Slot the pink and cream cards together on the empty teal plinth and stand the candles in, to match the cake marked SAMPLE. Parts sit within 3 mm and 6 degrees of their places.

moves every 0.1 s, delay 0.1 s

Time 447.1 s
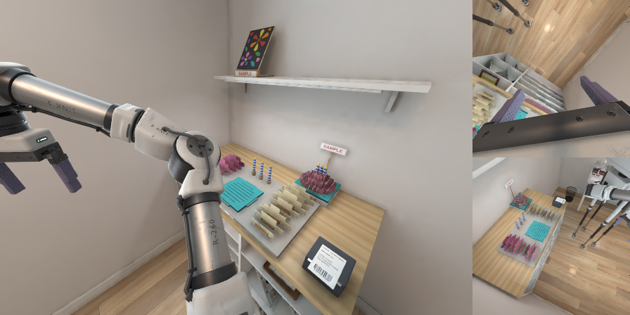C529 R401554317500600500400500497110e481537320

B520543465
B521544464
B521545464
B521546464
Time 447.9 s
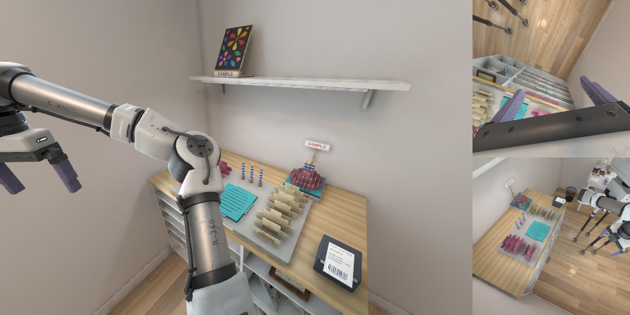C529 R401554317500600500400500497110e481537320

B522548462
B522547461
B522547461
B522547462
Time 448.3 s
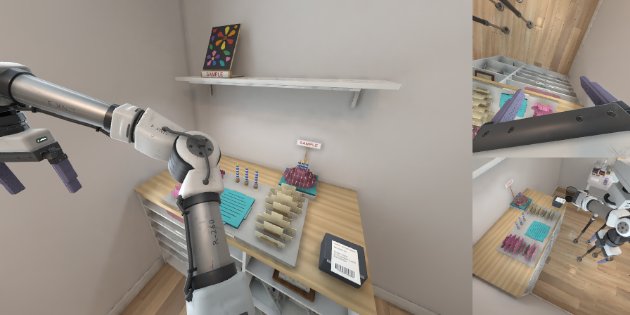C529 R401554317500600500400500497110e481537320

B522547463
B522547463
B521547463
B521546463
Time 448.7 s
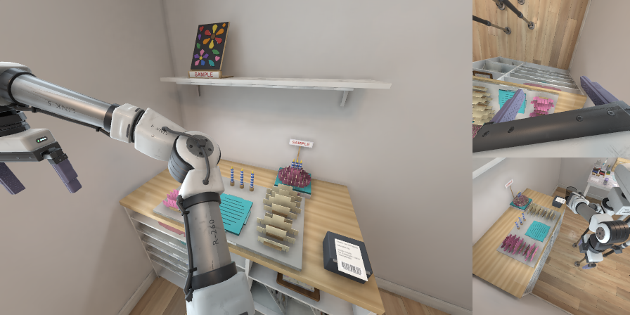C529 R401554317500600500400500497110e481537320

B520544464
B520543465
B520543465
B519542466
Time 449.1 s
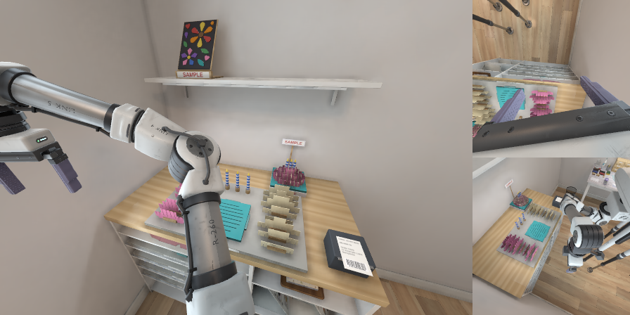C529 R401553317500600500400500497110e481537320

B518541467
B518539469
B518538470
B517536471
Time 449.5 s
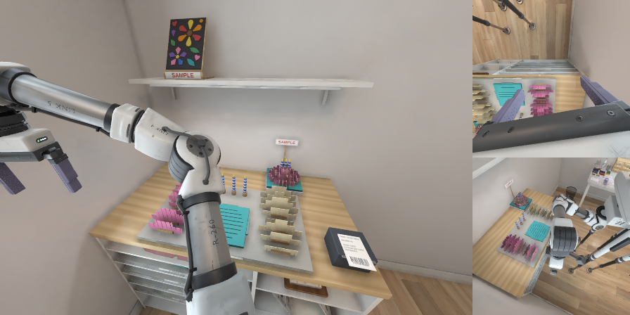C529 R401553317500600500400500497110e481537320

B516535472
B515533473
B514532475
B513530476
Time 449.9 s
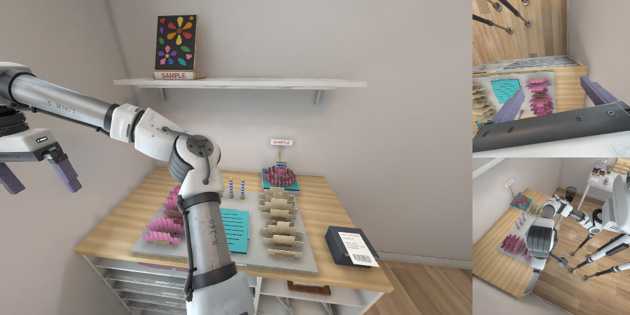C529 R401554317500600500400500497110e481537321

B512528478
B511525479
B510523481
B510521483
